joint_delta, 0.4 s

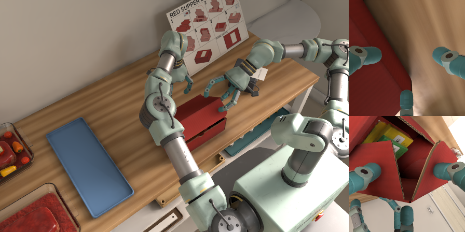R joints 108 57 -95 119 -68 55 115, 430 -96 156, 6 77 -63, -27 62 74, 68, tips 0 -42 147, 37 21 147, -36 21 147. L joints 108 -1 -100 51 -107 115 18, 585 -23 117, -1 0 -100, 100 7 -1, 68, tips 0 42 147, 36 -21 146, -36 -21 146. Torso joints 274. Base. Camera -129 481 1058, 51 -36 -78, -58 -81 -1

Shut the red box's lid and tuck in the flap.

R499500500500500499499498t500501500i499497500m500500500 L453495506535489446528499i500499501m500500500 B500500500
